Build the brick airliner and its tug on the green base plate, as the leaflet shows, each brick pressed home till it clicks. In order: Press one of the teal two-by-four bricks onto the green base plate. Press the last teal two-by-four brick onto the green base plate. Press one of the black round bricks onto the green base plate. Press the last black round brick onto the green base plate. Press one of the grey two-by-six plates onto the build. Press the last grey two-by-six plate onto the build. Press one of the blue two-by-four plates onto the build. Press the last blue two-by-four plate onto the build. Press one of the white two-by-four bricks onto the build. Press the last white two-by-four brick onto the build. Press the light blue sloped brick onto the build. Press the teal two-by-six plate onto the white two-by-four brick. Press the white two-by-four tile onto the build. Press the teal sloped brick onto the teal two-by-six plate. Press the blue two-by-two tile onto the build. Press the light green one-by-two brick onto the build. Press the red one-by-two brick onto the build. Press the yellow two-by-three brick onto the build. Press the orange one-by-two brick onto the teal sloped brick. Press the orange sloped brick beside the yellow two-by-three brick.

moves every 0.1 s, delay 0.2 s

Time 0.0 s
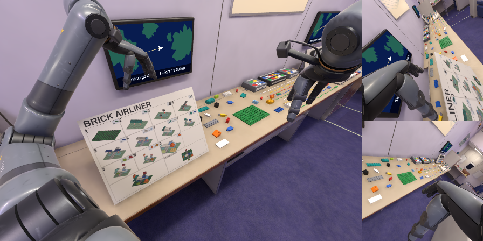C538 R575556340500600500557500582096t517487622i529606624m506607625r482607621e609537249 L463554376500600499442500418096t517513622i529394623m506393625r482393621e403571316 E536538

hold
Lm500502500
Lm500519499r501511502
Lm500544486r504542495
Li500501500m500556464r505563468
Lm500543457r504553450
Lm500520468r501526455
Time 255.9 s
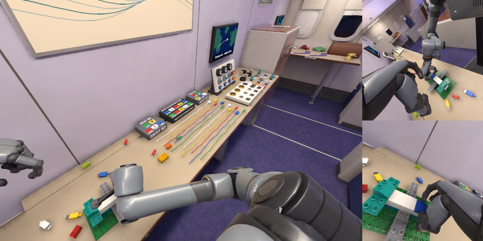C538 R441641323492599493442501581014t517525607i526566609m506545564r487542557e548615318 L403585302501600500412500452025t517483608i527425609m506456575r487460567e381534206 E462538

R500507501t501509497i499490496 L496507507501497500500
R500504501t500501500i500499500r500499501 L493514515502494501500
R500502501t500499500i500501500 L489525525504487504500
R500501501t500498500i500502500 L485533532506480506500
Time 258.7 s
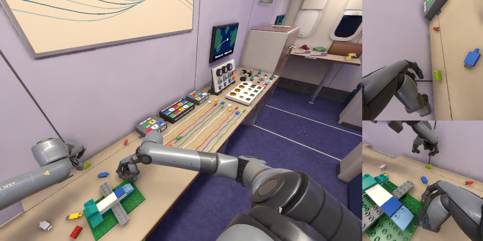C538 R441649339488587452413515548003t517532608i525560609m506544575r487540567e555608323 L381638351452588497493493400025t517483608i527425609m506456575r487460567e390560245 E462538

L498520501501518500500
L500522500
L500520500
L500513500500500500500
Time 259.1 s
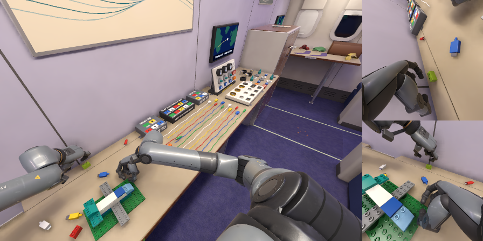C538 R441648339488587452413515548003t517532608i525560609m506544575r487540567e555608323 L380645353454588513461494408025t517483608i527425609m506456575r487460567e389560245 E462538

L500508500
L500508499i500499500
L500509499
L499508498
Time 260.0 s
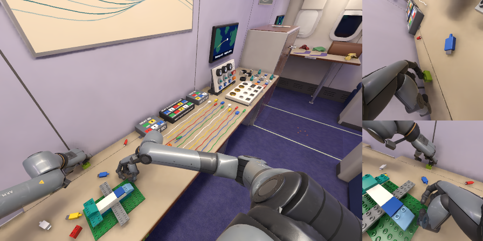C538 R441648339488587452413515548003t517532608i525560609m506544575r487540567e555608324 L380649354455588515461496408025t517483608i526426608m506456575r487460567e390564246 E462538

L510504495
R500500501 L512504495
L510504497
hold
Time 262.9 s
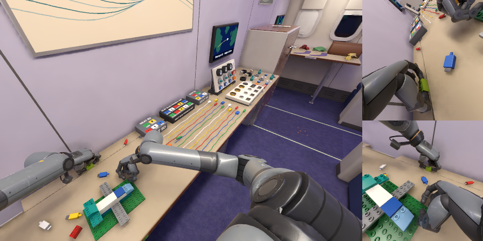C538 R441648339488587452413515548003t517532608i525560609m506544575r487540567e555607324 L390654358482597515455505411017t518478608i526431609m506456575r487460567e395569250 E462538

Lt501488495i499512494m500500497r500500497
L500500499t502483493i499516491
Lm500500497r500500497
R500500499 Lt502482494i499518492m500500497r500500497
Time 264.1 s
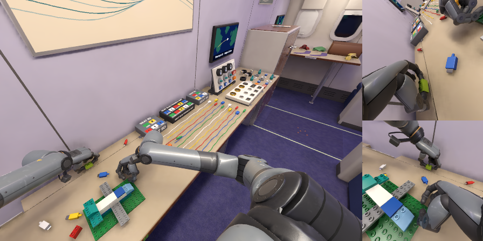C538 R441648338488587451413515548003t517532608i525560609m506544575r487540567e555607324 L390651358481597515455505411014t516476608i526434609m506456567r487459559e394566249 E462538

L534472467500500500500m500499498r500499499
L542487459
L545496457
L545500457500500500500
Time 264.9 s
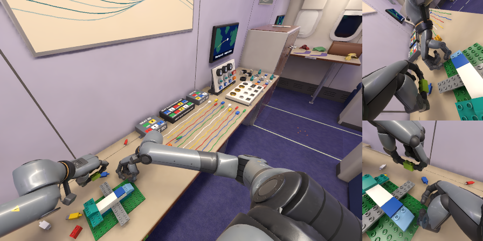C538 R441648338488587451413515548003t517532608i525560609m506544575r487540567e555607324 L419633331481597516455505411015t516476608i526434609m506455563r486458557e381556226 E462538

L545502459
L542507463e501518494
L538513470e503520501
L528518478
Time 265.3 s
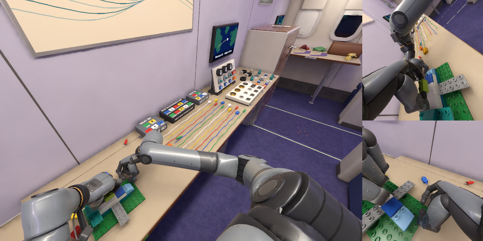C538 R441648338488587451413515548003t517532608i525560609m506544575r487540567e555607324 L439633313481597516455506411015t516476608i526434609m506455563r486458557e380563218 E462538

R500500501 L514519484
L504515490
L500507496
hold
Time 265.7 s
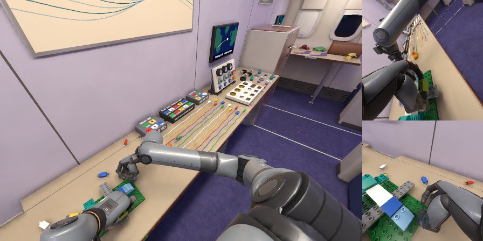C538 R441648338488587451413515548003t517532608i525560609m506544575r487540567e555607324 L450640302481597516455505411015t516476608i526434609m506455563r486458557e381572217 E462538

R500500500
hold
Lt504482493r500499500
R500501499 L499501500500501500500
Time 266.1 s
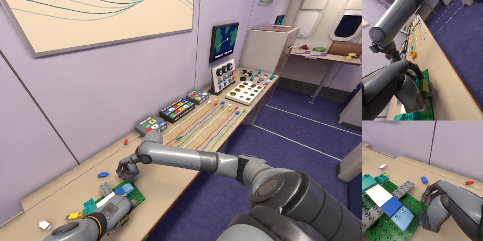C538 R441648339488587452413515548003t517532608i525560609m506544575r487540567e555607324 L451642301481597516454505411015t516476608i526434609m506455563r486458557e381573216 E462538

R500507499 L499503500500503500500
R500512499500500501500 L499506500500504500500
R499511500 L500508500500503500500
R500507500 L500507499
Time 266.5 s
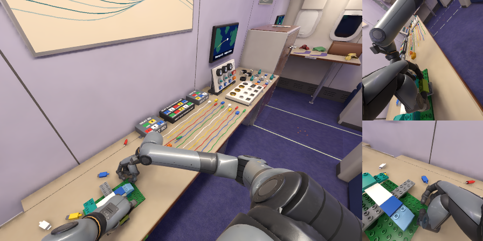C538 R441650338488587452413515548003t517532608i525560609m506544575r487540567e555608324 L450643301482597516452505412015t517476608i526434609m506455563r486457556e381573216 E462538

R500507500 L499504499
Rt500501500i500499500
R501506500499500499500t500504499i500497499m500500497r500500497 L500502500
R501506500t500505499i500496499
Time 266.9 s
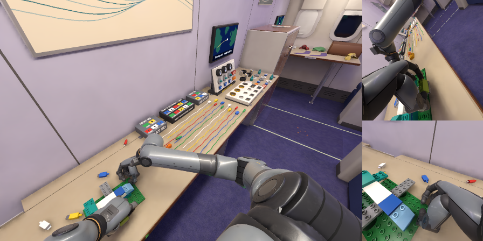C538 R440652339487587452413513548003t518532607i525560608m506544575r487540567e554608323 L450645301482597517450506413015t517476608i526434609m506455563r486457556e381574216 E462538

Rm500500497r500500497 L501502502
Rt499502500m500500497r500500497 L501502503
Rt499500501i500500501m500500497r500500497 L498502503
Ri500501501m500500497r500500497 L496502501
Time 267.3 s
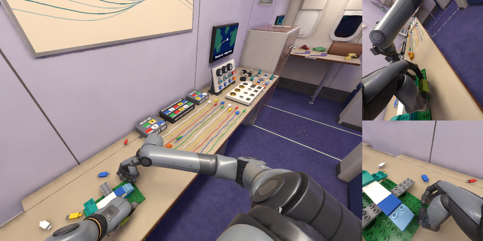C538 R441652339487587452413514548000t519536605i525557606m506544572r487540564e555608323 L451645301482597517450506413015t517476608i526434609m506455563r486457556e381574216 E462538

Rt498498502i500502502m500500497r500501498 L496502499
Rm500500499 L499502497
Rm500500501r500500501 L501502498
Rt498497502i500503502m500500502r500500502 L502502499
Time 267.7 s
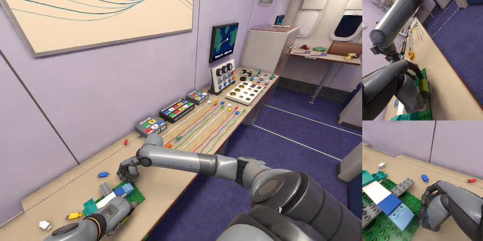C538 R441652339487586451413514548000t519536605i525556607m506544568r487541560e554608323 L450645301482597517450506413015t517475608i526433609m506455563r486457556e381574215 E462538

Rm500500503r500499503 L501502502
Rm500500503r500500503 L500503504
L498503502
Rm500500502r500500502 L497505500
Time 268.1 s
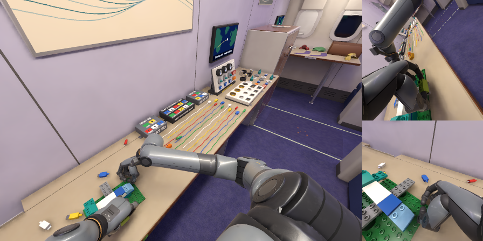C538 R441652339487587452413514548000t519536605i525557607m506544570r487541563e555608323 L451645302482597517450506413015t517476608i526434609m506455563r486457556e381575216 E462538

L497507499
L498509499499500500500
Rm500500501 L497509500
hold
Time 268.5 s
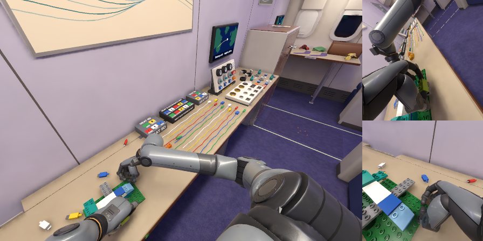C538 R441652339487586452413514548000t519536605i525557607m506544573r487541565e554608323 L451645302482597517450506414015t517475607i526433609m506455563r486457556e381575216 E462538

Rr500500501
hold
L498508500
L498506500
L498503500
R501505500 L498502500
L497501500
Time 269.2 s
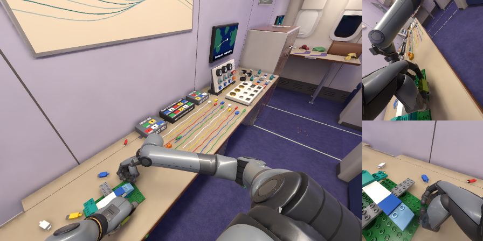C538 R441652339487586452413514548000t519536605i525557607m506544573r487540566e554608323 L451645302482597517450506414015t517475607i526433609m506455563r486457556e381575216 E462538

hold
hold
hold
L499499500
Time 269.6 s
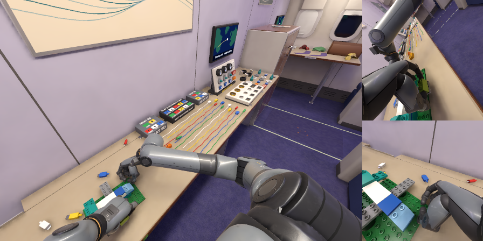C538 R441652339487586451413514548000t519536605i525557607m506544573r487540566e555608323 L450645301482597516450505414015t517475608i526433609m506455563r486457556e381574216 E462538

L500497500
L500496501499504499500
R501505499 L500496501499507498500e497485502
L500498500499505499500
hold
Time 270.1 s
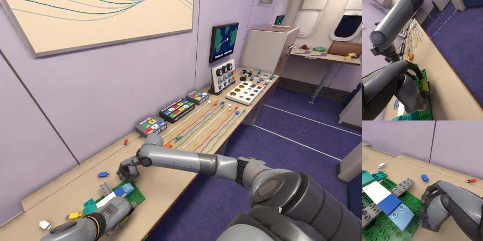C538 R441652339487586451413514548000t519536605i525557607m506544573r487540566e555608323 L450644301483597516447505415015t517475608i526433609m506455563r486457556e381573216 E462538

hold
hold
L500504501501500500500
L499507501503499501500
L499505501
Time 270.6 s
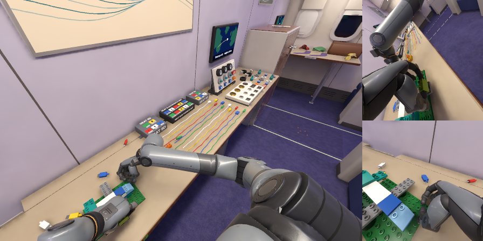C538 R441652339487586451413514548000t519536605i525557607m506544573r487540566e555608323 L450643301484597516444505417015t517475608i526433609m506455563r486457556e380570216 E462538

L500502500
L500502502t504483494i498519490
L499502502
L498502501
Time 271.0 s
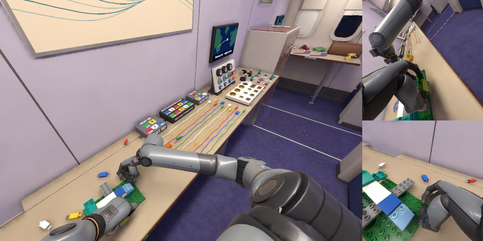C538 R441652339487587452413514548000t519536605i525557607m506544573r487540566e555608323 L450645302483597519445507417015t517475608i526433609m506455563r486457556e381573215 E462538

L497503500
L498503498
L499503497
L501503499
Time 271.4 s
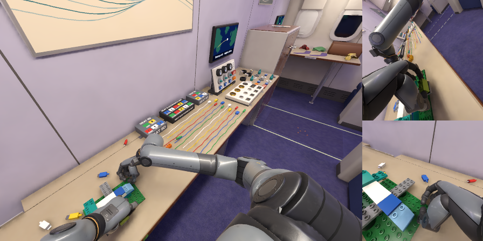C538 R441652339487586451413514548000t519536605i525557607m506544573r487540566e554608323 L450645302483597519445507417015t518475608i526434609m506455563r486457556e380572215 E462538

L502503501
L501503503
L498503503
L496503501
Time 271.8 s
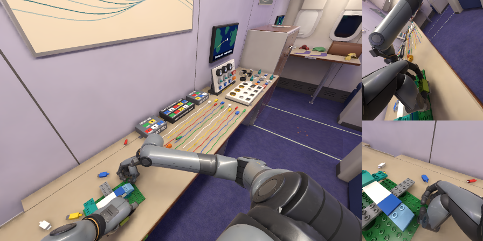C538 R441652339487587452413514548000t519536605i525557607m506544573r487540566e555608323 L451645302483597519445507417015t517476608i526434609m506455563r486457556e381573215 E462538

L495503499
L498504498
L501505499
L500507499
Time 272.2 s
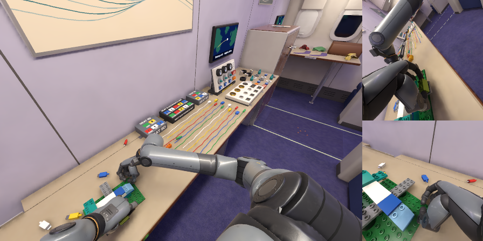C538 R441652339487586451413514548000t519536605i525557607m506544573r487540566e554608323 L450645302483597519445507417015t518475608i526434609m506455563r486457556e380572215 E462538

L500508499
L500507499
hold
hold
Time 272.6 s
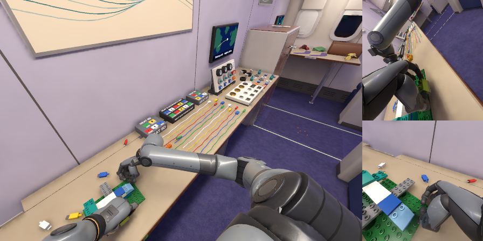C538 R441652339487586452413514548000t519536605i525557607m506544573r487540566e555608323 L450646302483597519445507417015t517475608i526434609m506455563r486457556e381574215 E462538

L500504499t502491498i499510496
R501505500 L500501500t501500500i500501500
L500500500t500501500i500499500
L500500500t500502500i500498500
L500499500t500503500i500498500
L500498501t500503501i500498500
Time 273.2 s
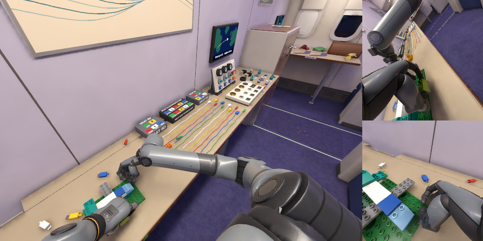C538 R441652339487586451413514548000t519536605i525557607m506544573r487540566e555608323 L450646302483597519445507417016t517476608i526433609m506455563r486457556e381573215 E462538

L499491506t500507500i501493499m500501504r500502504
L495482512t500504500m500502507r500503506
R501503500t498496502i500503502m500500501 L481472517499500499500i500496500m500501508r500503507
R501502499t498495502i500505502r500500501 L466467517497500498500m500500507r500501506
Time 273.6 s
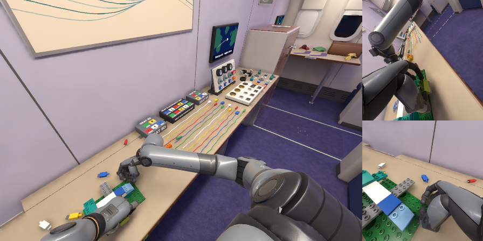C538 R441652339487586451413514548000t519536605i525557607m506544573r487540566e555608323 L450644303483597519445507417021t517480608i526429609m506455564r486457557e381572216 E462538

Rt499494502i501506502m500500501 L459468507496500497500m500499505r500500504e494447485
R500502499t499494502 L457472498496500496500m500500503
Rt499494502i501505501 L455475500496500496500
R500500499t498495502 L454476507495500496500m500500501r500500501
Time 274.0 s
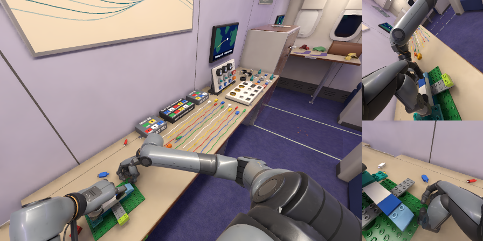C538 R441652338487586451413514548002t518534606i525560608m506544574r487540566e555608323 L438631308486598515445505417025t517483608i527425609m506456573r487460565e379555213 E462538

R501493500t499496502i501504502 L455477512494500496500
R501484500t499495501i500504501 L457478513495500496500e505478501
R498467498503500500500i500503500 L456478512495500496500e501495500
R495451493507499499500t500498499 L454477510495500496500e500501502
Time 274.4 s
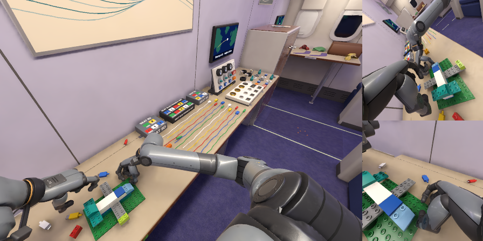C538 R441650338488586451413514547010t517528608i526565609m506544575r487540567e555608323 L418620310492599509445503416025t517483608i527425609m506456575r487460566e381536209 E462538

R487448481511498498500 L454476510495501496500e500502506
R477457468514498498500t501501500 L457478511496501496500
R469472456515499498500i500499500 L466483510
R465486450516499498500 L477489506498500499500
